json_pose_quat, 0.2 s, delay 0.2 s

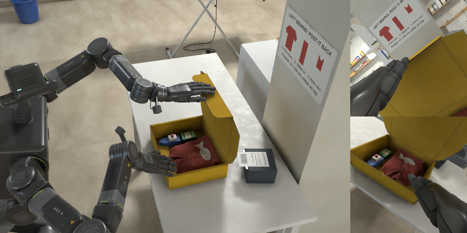R 440 -142 108, -13 24 -96, 99 13 -10, 29, tips 55 104 74, 27 143 98, 4 153 101, -18 145 97, -40 123 85. L 656 -3 250, 52 2 -86, -86 -4 -52, 26, tips 55 -104 74, 27 -140 100, 5 -151 105, -18 -142 101, -39 -121 87. Base. Camera 311 -1066 1187, 19 73 -66, 97 -25 0
{"right": {"position": [0.440, -0.142, 0.108], "rotation": [0.129, -0.656, -0.742, -0.046], "gripper": 0.029, "thumb": [0.055, 0.104, 0.074], "index": [0.027, 0.143, 0.098], "middle": [0.004, 0.153, 0.101], "ring": [-0.018, 0.145, 0.097], "little": [-0.040, 0.123, 0.085]}, "left": {"position": [0.656, -0.003, 0.250], "rotation": [0.191, -0.695, 0.667, -0.187], "gripper": 0.026, "thumb": [0.055, -0.104, 0.074], "index": [0.027, -0.140, 0.100], "middle": [0.005, -0.151, 0.105], "ring": [-0.018, -0.142, 0.101], "little": [-0.039, -0.121, 0.087]}, "base": [0.000, 0.000, 0.000]}

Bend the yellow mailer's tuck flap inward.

{"right": {"position": [0.454, -0.178, 0.139], "rotation": [0.233, -0.634, -0.720, -0.159], "thumb": [0.056, 0.104, 0.075], "index": [0.027, 0.143, 0.097], "middle": [0.005, 0.153, 0.102]}, "left": {"position": [0.659, -0.021, 0.256], "rotation": [0.174, -0.700, 0.671, -0.173], "gripper": 0.028, "thumb": [0.056, -0.104, 0.074], "index": [0.027, -0.144, 0.097], "middle": [0.004, -0.154, 0.101], "ring": [-0.018, -0.145, 0.098], "little": [-0.039, -0.121, 0.086]}}
